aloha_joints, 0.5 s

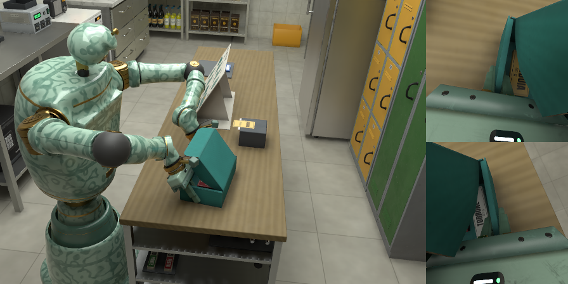R joints 118 24 -123 118 76 -77 129, 531 -96 23, 56 0 -83, 0 -100 0, 9. L joints 101 36 -104 120 74 -92 121, 532 125 22, 57 0 -82, 0 -100 0, 9. Torso joints 250. Base. Camera 808 -1067 858, -20 83 -52, 97 25 4
[1.768, 0.628, -1.822, 2.100, 1.295, -1.603, 2.105, 0.09, 2.061, 0.416, -2.144, 2.057, 1.318, -1.348, 2.255, 0.09, 0.250, 0.000, 0.000, 0.000]

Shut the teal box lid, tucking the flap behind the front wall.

[1.767, 0.635, -1.827, 2.135, 1.292, -1.619, 2.127, 0.28, 2.064, 0.417, -2.148, 2.092, 1.314, -1.369, 2.292, 0.28, 0.250, 0.000, 0.000, 0.000]
